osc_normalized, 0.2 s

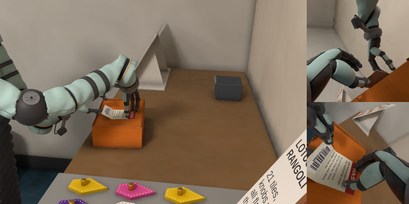R 623 -6 87, 0 0 -100, 38 93 0, 37, tips 17 13 105, 18 64 105, 3 63 105. L 525 5 112, 90 28 -34, -30 -17 -94, 31, tips 15 -15 105, 17 -59 105, 4 -59 106. Base. Camera 592 -1064 556, 9 92 -38, 100 -9 2

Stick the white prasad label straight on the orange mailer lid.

[-0.003, 0.001, 0.002, 0.000, 0.000, 0.000, 0.07, -0.008, 0.006, -0.002, 0.000, 0.000, 0.000, 0.000, 0.000, 0.000, -0.094, 0.017, 0.012, 0.000, 0.000, 0.000, 0.42, -0.005, -0.006, -0.003, 0.000, 0.000, 0.000, 0.000, 0.000, 0.000, 0.000, 0.000, 0.000]
